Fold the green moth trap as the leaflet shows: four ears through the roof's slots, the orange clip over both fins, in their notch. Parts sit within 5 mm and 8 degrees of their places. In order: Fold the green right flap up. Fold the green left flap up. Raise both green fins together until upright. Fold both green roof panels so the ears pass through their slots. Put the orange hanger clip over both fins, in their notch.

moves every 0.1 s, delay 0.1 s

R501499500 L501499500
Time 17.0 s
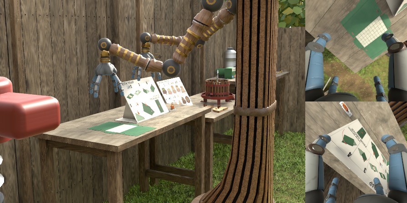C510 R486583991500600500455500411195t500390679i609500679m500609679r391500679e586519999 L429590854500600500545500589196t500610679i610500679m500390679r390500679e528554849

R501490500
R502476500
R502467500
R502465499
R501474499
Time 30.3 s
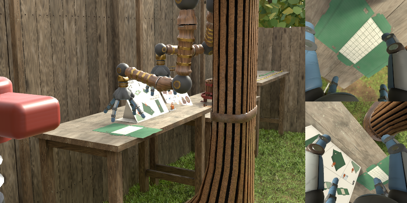C510 R511601933500600500448499415195t500390679i609500679m500609679r391500679e599531989 L454627858500600500552500585196t500610679i645500658m500390679r357500660e539571798

Ri502500499r498500499
Ri512500495r488500495
Ri521500490r479500490
Ri525500486r475500486
Ri518500489r482500489
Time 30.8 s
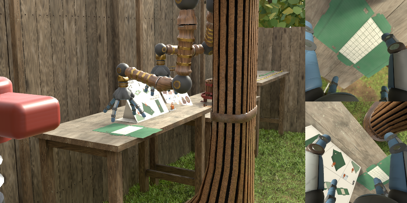C510 R511601933500600500448499415195t500390679i625500672m500609679r375500672e599531989 L454627858500600500552500585196t500610679i646500658m500390679r354500658e539571798

Ri514500490r486500490
Ri510500492r490500492
Ri507500494r493500494
hold
R499501494t500505500m500495500 L499500498t500494500m500506500
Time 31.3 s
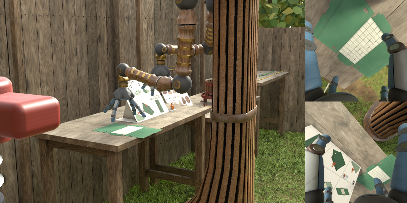C510 R511601933500600500448499415195t500390679i645500658m500609679r355500658e599531989 L454627858500600500552500585196t500610679i646500658m500390679r354500658e539571798

R497504484t500511500m500489500 L496501495501500500500t500489500m500511500
R495507477499500501500t500512500m500489500 L494503493t500489500m500511500
R493509476t500509500m500489500 L494504492501500499500t500491499m500511499
R493510476t500506500m500489500 L494504492t500494500m500511500
R493510475t500505500m500489500 L494504492t500495500m500511500
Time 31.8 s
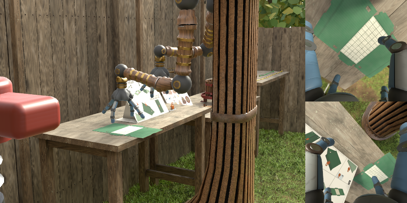C510 R509605923499600498448498415170t500405679i646500658m500594679r354500658e593536984 L452629856501600501553499585170t500595679i646500658m500406679r354500658e538571799

R493510476t500505500m500489500 L494504493501500500500t500494500m500512500
R493510476t500507500m500489500 L494504493t500493500m500511500
R492511478t500508500m500489500 L494504492t500492500m500511500
R491512477499500501500t500508500m500489500 L495504493t500492500m500512500
R491512478t500508500m500489500 L495505493t500492500m500512500
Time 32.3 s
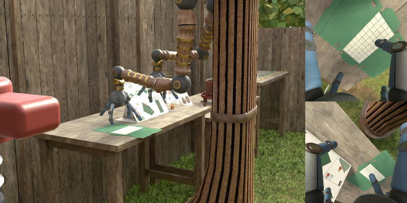C510 R505611911499600499448498415142t500415679i646500658m500577679r354500658e585542977 L448632852501600502553498585142t500584679i646500658m500423679r354500658e537571799

R491512479t500508500m500489500 L494505493t500492500m500512500
R491513480t500508500m500488500 L494505493501499500500t500492500m500512500
R490514480t500508500m500488500 L495505493t500492500m500512500
R489515481t500508500m500488500 L495506493t500491500m500512500
R489515482499500501500t500511500m500487500 L495506494t500489500m500512500
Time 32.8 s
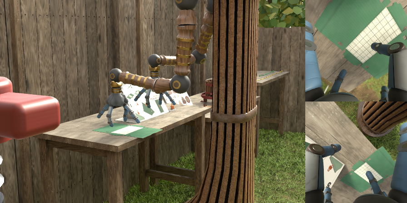C510 R499619900499600498448498415111t500428679i646500658m500560679r354500658e578548969 L445635849501600503552497585110t500571679i646500658m500442679r354500658e537571799

R488516484t500512499m500487498e491510483 L495506494t500488500m500513497
R488516485t500512500m500487493 L495506494501500500500t500488500m500513492
R487517487t500512500m500488489 L496507494t500487500m500511490
R487518488t500512500m500489486 L497508495t500487499m500511487
R486519491t500513495m500495493 L497508496500500500500t500487493m500504493
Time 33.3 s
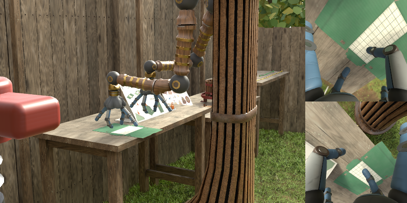C510 R492629892499600497448497415071t500447679i646500658m500539670r354500658e572552960 L442639846502600504552496585070t500552679i646500658m500462670r354500658e536571799

R486519493499500501500t500512490m500496495 L497507496t500488488m500504495
R485519496t500510488 L498507496t500490487
R486518498t500509491m500499500 L499507497501500500500t500492494i499500500m500504497
R487516500t500507499i498500502m500492496r502500502 L499507498t500493500i495500504m500512494r505500504
R488515502t500497503i501500500m500499500r499500500 L499506498t500501502i501500500m500500501r499500500
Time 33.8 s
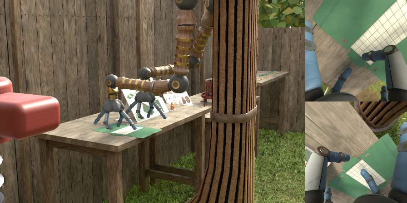C510 R484639889499600496448496415048t500466666i646500658m500533663r354500658e566554954 L440643844502600504552495585045t500534666i645500658m500469662r354500658e535571800

R490514505t500499499m500501500 L500505499500500500500t500500497m500497502
R491513505t500503496i500500501m500498499r501500500 L501505499t500501498m500494503
R493509504t500501497i499500500m500502500r501500500 L501503499t500500498
Rt500501498r499500500 L501501500t500500498
R500500501500501501500t500500498i502500498 Lt500499498
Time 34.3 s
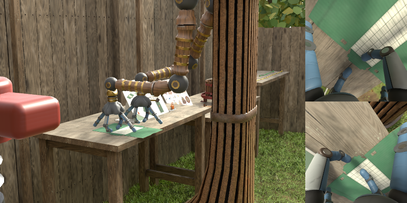C510 R478646891498600496448496415044t500467665i644500660m500531662r356500658e563554951 L440646843502600504552495585046t500533664i646500657m500468663r354500657e535571800

hold
R501499500500500501500i505500496
Ri504500496
Ri502500498
hold
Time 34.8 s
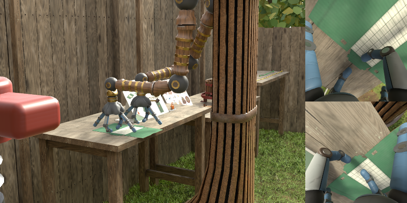C510 R478646891497600496448495415046t500467663i646500658m500533662r354500657e564554952 L440646844502600504552495585045t500533663i646500657m500468663r354500657e535571800

hold
R502500501
L501499500
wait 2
R501500500 L500500500
R501503500 L500503500
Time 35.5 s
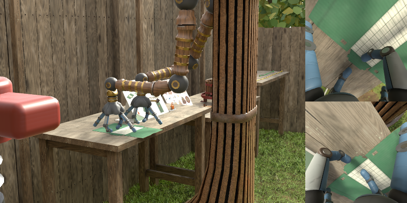C510 R478646891497600496448495415046t500467663i646500657m500533662r354500657e564554952 L440646844502600504552495585045t500533663i646500657m500468663r354500657e535571800

R500505500 L500505500
R500505499 L500505500
R500504499 L500504500
R501505500 L500504499
R501505500 L500505500
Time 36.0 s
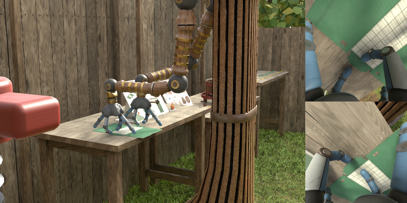C510 R478649891497600496448495415046t500467663i646500657m500533662r354500657e564554951 L440649844503600504552495585045t500533663i646500657m500468663r354500657e534571800

R501504500499500500500 L501505500
R501503499 L501504500
R501503500 L501503500
R501504500 L501503500
R501504500 L501503499
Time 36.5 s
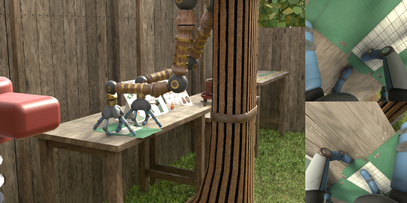C510 R478652891497600495448494415046t500467663i646500657m500533662r354500657e564555950 L439652844503600504552495585045t500533663i646500657m500468663r354500657e534571801

R501499500 L501499500
hold
hold
hold
Lm500499500
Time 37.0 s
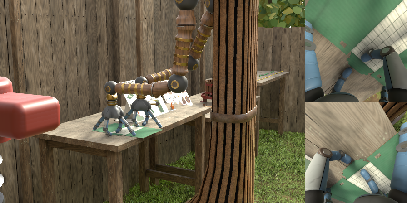C510 R478652891497600495448494415046t500467662i646500657m500533662r354500657e564555950 L439652844502600504552495585045t500533663i646500657m500468663r354500657e534571801

hold
Rt500500501
R499500497501500500500 L502500501
R497500495502500500500 L503500502499501500500
R496500493502500499500 L504500504
R496500493 L504500505499500500500
R497500494501500500500 L504500505499500501500
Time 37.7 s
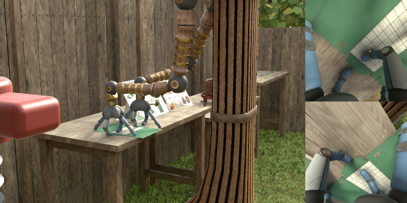C510 R477652889498600497448497415046t500467663i646500657m500533662r354500657e560555947 L440652845502600503553496585046t500533663i646500657m500467662r354500657e534571801

R498500495501500500500 L504500505499500501500
R499499495t500501499 L504500504m500502499r501500501
R500497497498500501500i499500501m500499500 L502500502501500499500t500498499i496500503m500507497r504500503
R500494498496500503500t500505497i496500504m500496498r504500503 L501500500t500496498i493500506m500511495r507500506
R501492499494500504500t500507496i493500506m500493497r508500506 L501500500i492500506m500512495r508500506
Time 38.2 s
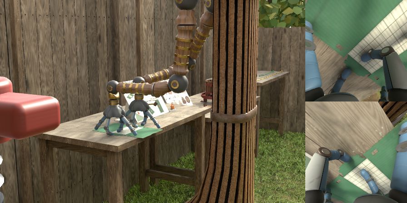C510 R476651888498600497448497415049t500463665i646500658m500532662r354500657e561555947 L441652846502600502552497585048t500531662i644500659m500463663r356500659e534571801

R501490499493500505500t500504498i501500499m500501501r499500499 L501500500i492500506r508500506
R500488498491499506500t500504498i503500497r496500497 Li492500506r508500506
R499488496492499505500t500505498r496500497 Li492500506m500510495r508500506
R497488494494500504500t500507497r498500499 Lt500504502i499500501m500502500r500499500
R495490491t500508496 Li507500495r493500495
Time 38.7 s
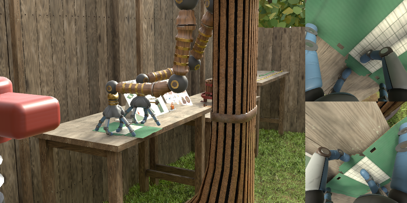C510 R475646887490598485449482416049t500463665i645500658m500532663r354500658e569556952 L441652846502600503552497585044t500529661i637500664m501465663r363500665e534571801

R494491489498500501500t500508496 Li508500494r492500494
R492496486 Li509500492m499504499r491500492
R492501485498500501500 Li503500497m499505498r496500497
R492504485498500502500t500500502 Li501500499r498500498
R492505485497500502500t500497504 Lm499506498
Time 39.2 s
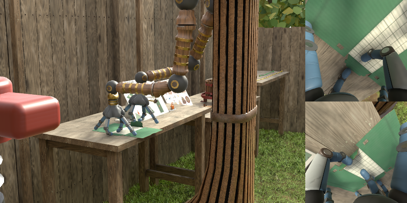C510 R471643881489598482449479417038t500474658i646500658m500532663r354500657e566556948 L441652846502600502552497585048t500532663i647500657m500465663r354500658e534570801

R493507487496500503500t500494505 L502500500
R494507489494500505500t500494504
R496508492494500505500t500494504
R497509494495500504500
R498507495496500503500t500497502
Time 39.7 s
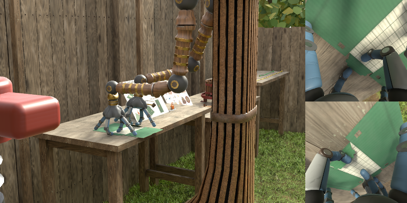C510 R468647875483595474450469419045t500467663i646500658m500532663r354500657e567558945 L441652846502600503552496585044t500532662i647500657m500469662r354500657e534571801

Lm500501500
Rt500498502
Lm500501499
Lm500500499
L502500502
L503500503
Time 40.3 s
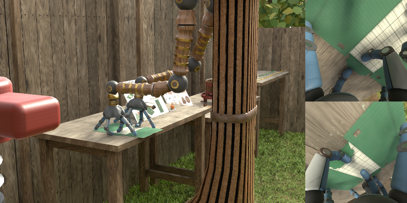C510 R467648874482594472451466420045t500467662i646500658m500532663r354500657e568558945 L441652846502600503552496585045t500533663i647500657m500468662r354500657e534571801

L504500504499500501500m500501500
L504500505
L504498504501500499500m500504499
L502495502504500498500m500506498
L501492501506500496500m500508497
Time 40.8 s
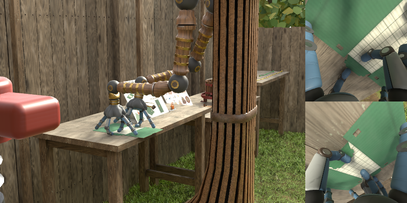C510 R467648874482594472451467420046t500467662i646500658m500532663r354500657e568558945 L442651848502600503552496585051t500533663i647500657m500462665r354500657e534571801

L502490501508500495500m500510496
Rt500499503 L503489502509500494500
L504488503508500495500m500512494
L505488507505500496500m499514494
L507490510503500497500m499514493
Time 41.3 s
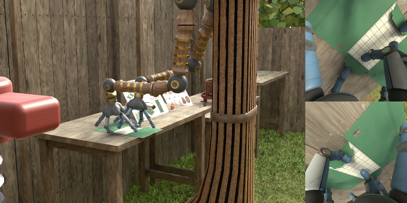C510 R467648874482594472451467420045t500467663i646500658m500532663r354500657e568558945 L442646848510598516551481584051t500532663i647500657m501462665r354500657e533570801

L510494513502500498500t500501501m499514494
L511499514502500499500
L511501514502500499500m500503500
L510503513502500498500t500499499m500499502
L509505512504500497500m500496503
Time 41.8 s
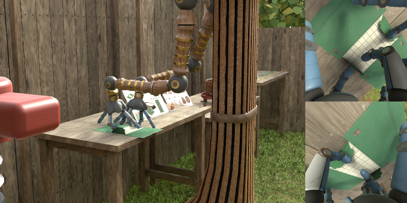C510 R467648874482594472451466420044t500468663i646500658m500532663r354500657e568558945 L447643856512597519551477583038t500534664i647500657m500476658r354500657e534571801

L509506512506500496500m499495504
R502498501501500499500t500497503 L507508510507500496500m500493504
R505492504502499498500 L506511507506500497500m500493504
R507487510505499497500 L504508504504500498500m500493503
R510486514508500495500 Lm500494503
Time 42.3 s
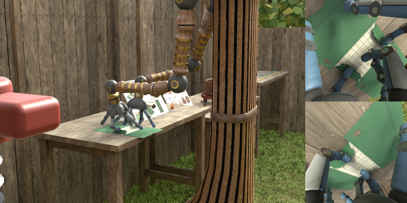C510 R468646875484595474451470418046t500466665i646500658m500532663r354500657e567557947 L450648861518594528549467581043t500533663i647500657m500470662r354500657e534571801

R513487518510500493500
R514486521511500493500t500501499 Lm500495503
R511489515508500495500t500501498 L501501499
R505495506t500501498 Lm500495503
Lm500495504
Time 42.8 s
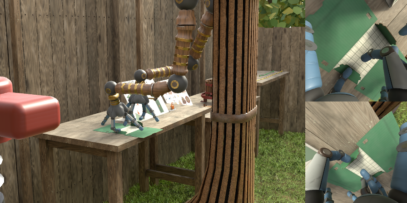C510 R474639885493599489448487415046t500467664i646500658m500532663r354500657e564555950 L450648862518594529549466580044t500533662i647500657m500469662r354500657e534570801

R501500500
Lm500494504
hold
hold
Lm501493504
hold
hold
Lm501492504
Lm501492505
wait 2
